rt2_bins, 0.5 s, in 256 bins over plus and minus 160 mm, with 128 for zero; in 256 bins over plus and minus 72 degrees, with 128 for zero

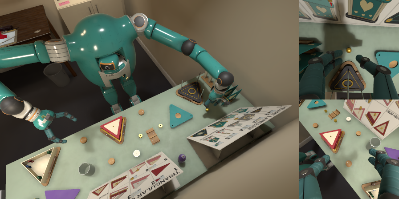R 398 -345 211, 38 44 -82, 76 -65 0, 97, tips 0 -57 145, 12 56 147, -12 57 146. L 589 417 85, 1 0 -100, -2 -100 0, 32, tips 0 25 145, 12 -24 146, -12 -24 147. Base. Camera 831 -95 886, -49 22 -85, 48 88 -5

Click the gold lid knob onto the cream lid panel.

0 128 128 128 128 128 128 60 128 128 128 128 128 128 128 128 128 127 127 103 128 128 128 191 128 128 128 128 128 128 128 128 128 128 128 128
